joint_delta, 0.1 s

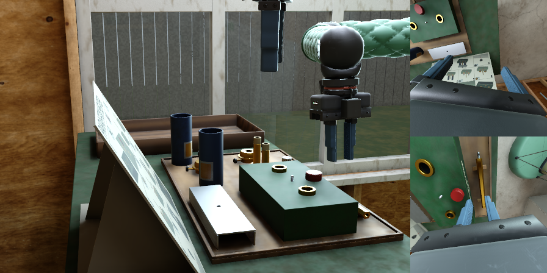R joints 87 6 -88 100 -90 86 154, 608 267 119, -5 8 -100, -86 -51 0, 28. L joints 128 69 -116 97 104 -98 26, 730 560 333, 0 0 -100, 0 100 0, 110. Torso joints 614. Camera 690 1215 388, 19 -95 -24, -98 -20 -1

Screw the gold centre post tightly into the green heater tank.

R457533513542488444531497 L499500500499500500499500
